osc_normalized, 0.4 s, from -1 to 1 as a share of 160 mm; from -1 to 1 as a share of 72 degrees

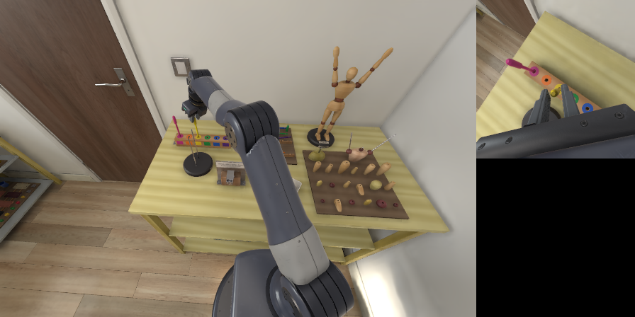R 656 399 168, 27 32 -91, 77 -64 0, 22. Base. Head 4 50. Camera 19 160 662, 64 4 -77, 7 -100 0

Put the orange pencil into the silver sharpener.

[-0.066, -0.367, 0.157, 0.048, 0.063, -0.128, 0.82, 0.000, 0.000, 0.000, 0.000, 0.000]
